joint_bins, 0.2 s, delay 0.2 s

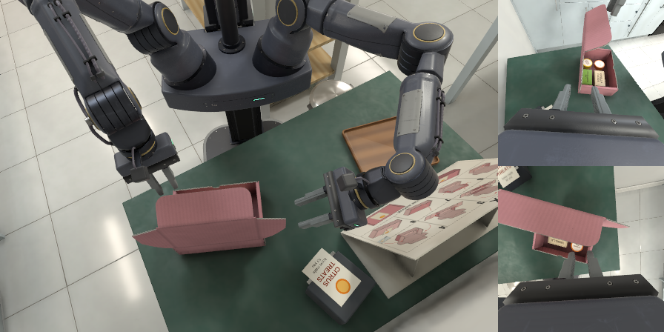R joints 7 25 21 97 -31 55 8, 507 -177 257, 19 9 -98, 31 -95 -3, 23. L joints 35 70 71 63 -32 73 -74, 601 108 227, -3 -79 -61, -100 3 2, 39. Torso joints 565. Base. Camera 835 21 886, -48 -2 -87, 11 99 -8

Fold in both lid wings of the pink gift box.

170 132 152 124 151 121 57 74 128 128 128 128 128 128 128 91 128 128 128 128
